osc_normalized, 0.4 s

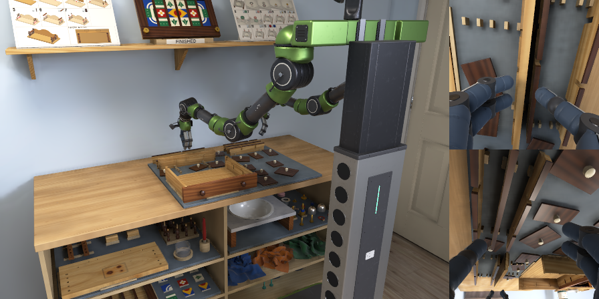R 759 -54 134, -19 47 -86, -93 -37 1, 84, tips 0 -51 145, 12 50 147, -12 50 147. L 738 389 122, -2 1 -100, 100 -2 -2, 24, tips 0 21 146, 12 -20 147, -12 -20 147. Base. Camera -985 1052 723, 84 -44 -32, -46 -89 -1

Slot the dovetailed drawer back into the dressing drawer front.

[0.000, 0.020, 0.001, 0.000, 0.000, 0.000, -0.33, 0.000, 0.000, 0.000, 0.000, 0.000, 0.000, 0.000, 0.000, 0.000, 0.000, 0.020, -0.008, 0.000, 0.000, 0.000, 0.62, 0.000, 0.000, 0.000, 0.000, 0.000, 0.000, 0.000, 0.000, 0.000, 0.000, 0.001, 0.000]
